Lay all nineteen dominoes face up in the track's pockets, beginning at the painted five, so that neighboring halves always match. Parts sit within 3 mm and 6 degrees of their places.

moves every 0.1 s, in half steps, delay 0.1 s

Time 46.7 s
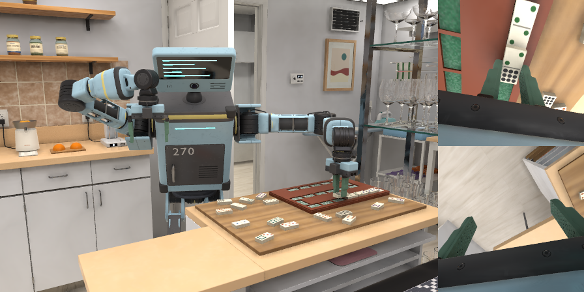C511 R435555566500600499599500511110e362516586 L609608569500600499549499413026e614550647

L493502495
L485504490
L489508493
L496512498
L500512500
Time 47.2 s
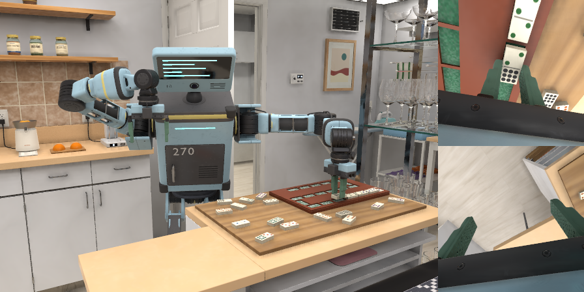C511 R435555566500600499599500511110e362516586 L607609568500600499549499413026e614551645

L500510500
L500508500
L500506500500500500510
L500504500
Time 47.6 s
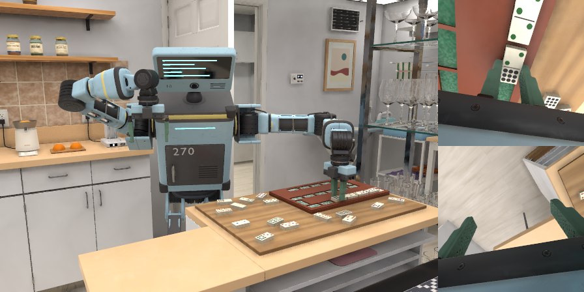C511 R435555566500600499599500511110e362516586 L607611568500600499549499413026e614551645

hold
hold
hold
hold
L500486500
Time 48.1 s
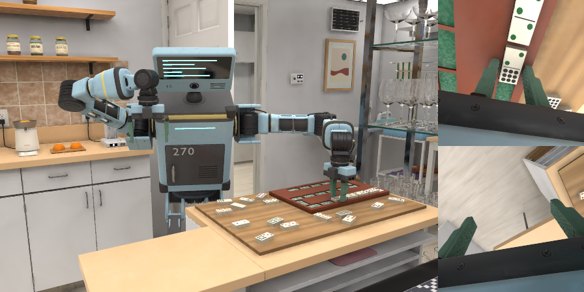C511 R435555566500600499599500511110e362516586 L607612568500600499549499413036e614551645

L499474498500500500507
L498470485
L498476464
L497486426500498500500
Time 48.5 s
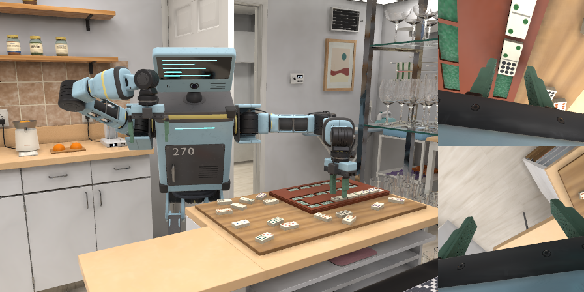C511 R435555566500600499599500511110e362516586 L607606563500600499549499413043e613550642

L494498397502496499500
L491514399e461496400
L492524417500498500500e462498418
L497520446
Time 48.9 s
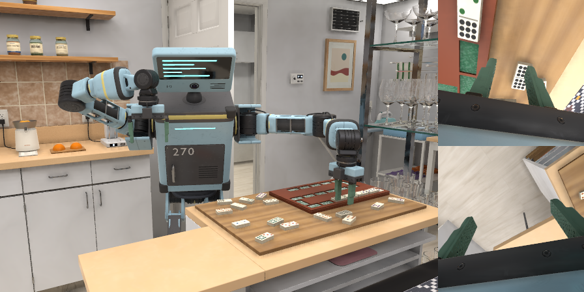C511 R435555566500600500599500511110e362516586 L605608544500600500551500414043e605549622

L499516470
L502510487
L501504495
hold
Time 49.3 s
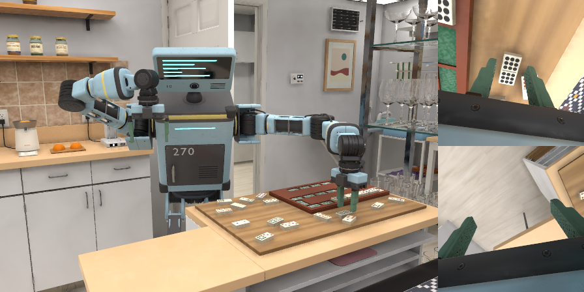C511 R435555566500600499599500511110e362516586 L605611540500600500551500414043e603550618

L500502500
hold
hold
L500510500
L498520501
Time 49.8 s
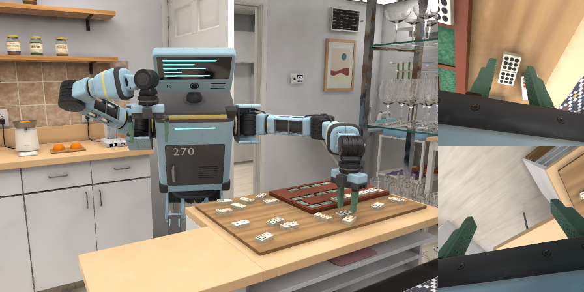C511 R435555566500600499599500511110e362516586 L605612540500600499551499414043e603551618

L498522501
L500516500
hold
hold
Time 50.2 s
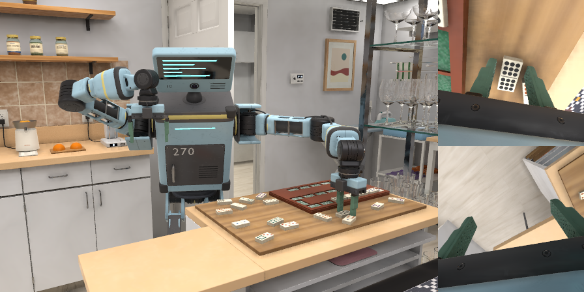C511 R435555566500600499599500511110e362516586 L605615540500600500551500414043e603552617

L500500500500500500472
hold
hold
hold
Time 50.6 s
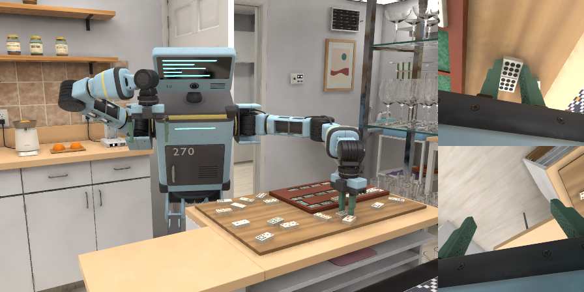C511 R435555566500600499599500511110e362516586 L605615540500600500551500414026e603552617

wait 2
L500482500
L499464503
L495458515
L490466531
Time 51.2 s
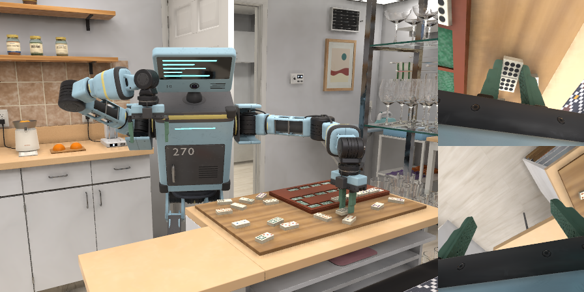C511 R435555566500600499599500511110e362516586 L605610541500600499551499414026e604550619

L483476558500502500500
L472488580
L471500583500502500500e530498573
L477510568e521498562
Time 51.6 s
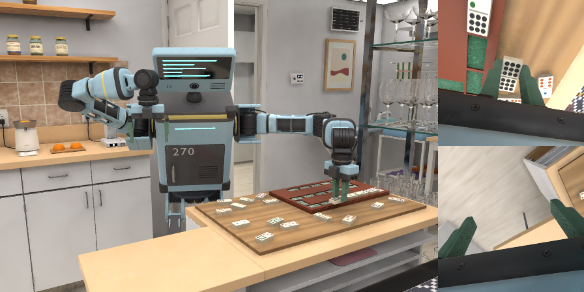C511 R435555566500600499599500511110e362516586 L600606554501600499550499414026e611549633

L484512544
L491508524
L496506509
L499504503
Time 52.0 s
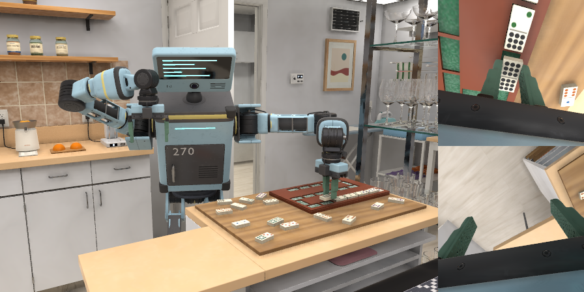C511 R435555566500600499599500511110e362516586 L597608563501600499550499413026e612550639

hold
hold
L500508500
L500516500
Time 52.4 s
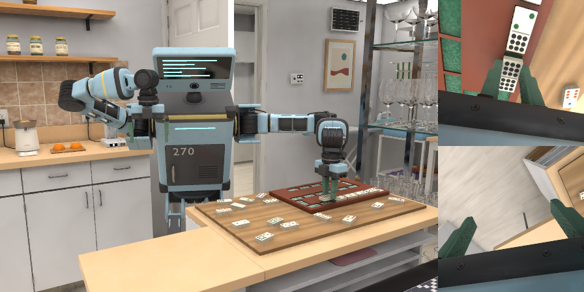C511 R435555566500600499599500511110e362516586 L597609563500600499550499413026e612550639

L500516500
L499512498
L499508498
L500506500500502500510
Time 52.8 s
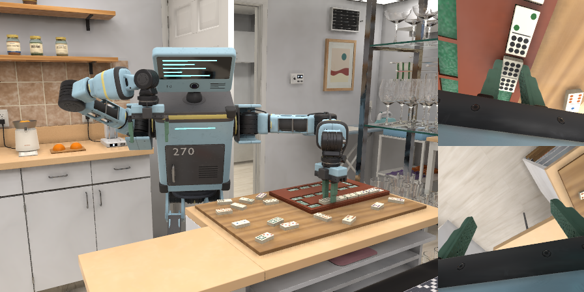C511 R435555566500600499599500511110e362516586 L597611563501600499550499413026e612551639

hold
L501502502500500500500
hold
hold
hold
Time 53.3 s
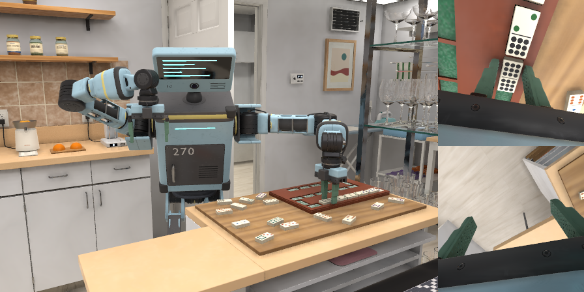C511 R435555566500600499599500511110e362516586 L597612563501600499549499413036e612551639

L500486500
L497474499500500500507
L484470500500502500500
L463474503500504500500
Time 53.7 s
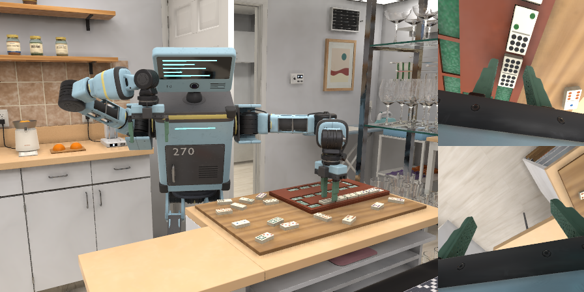C511 R435555566500600499599500511110e362516586 L596608563500600499549499413043e612550639

L429482504500508500500
L398488507500510500500
L380494508500512500500e487490461
L376498509500512500500e482486453
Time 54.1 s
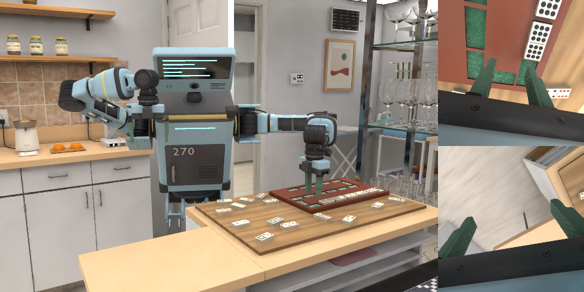C511 R435555566500600499599500511110e362516586 L575605564501600499542499409043e611549634

L377500510502512499500
L376500509501514502500
L374502510501514502500
L374500510501514502500e456494424
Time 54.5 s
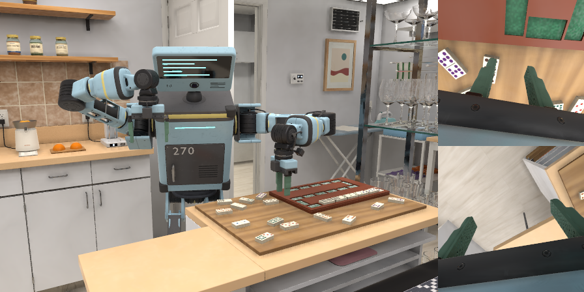C511 R435555566500600499599500511110e362515586 L548605566501600499534499406043e604548620

L374500510500512500500e447488420
L374502510500512500500e436492417
L375504507501514502500e425496416
L380512508501514502500e419502422
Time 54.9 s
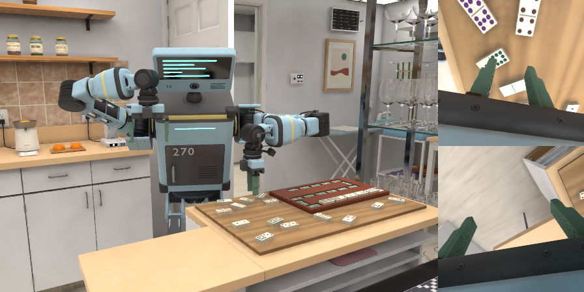C511 R435555566500600499599500511110e362516586 L521605568501600500524500403043e590546601

L396518507500510500500e427506436
L418524505500508500500e438510452
L447522505501506502500
L471516502
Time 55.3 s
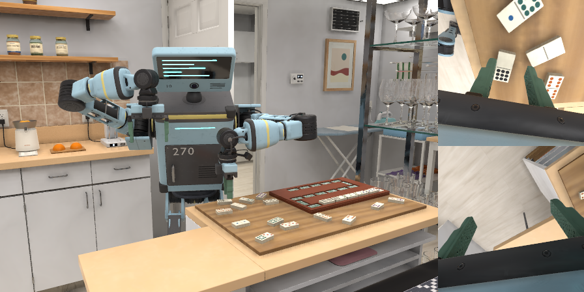C511 R435555566500600499599500511110e362515586 L502610570500600500517500402043e576547590

L488510500
hold
L500502500
hold
hold
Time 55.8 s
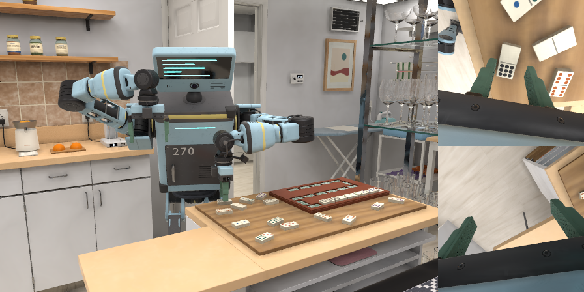C511 R435555566500600499599500511110e362516586 L501611570500600500517500402043e575549590

hold
L498508504
L495518507
L495520507
L497514502
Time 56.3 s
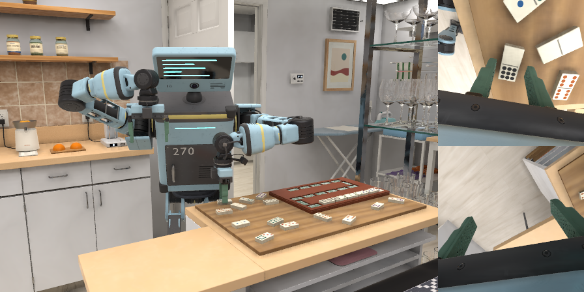C511 R435555566500600499599500511110e362516586 L500614571500600500517500402043e575550589

L500506500
hold
L500500500500500500472
hold
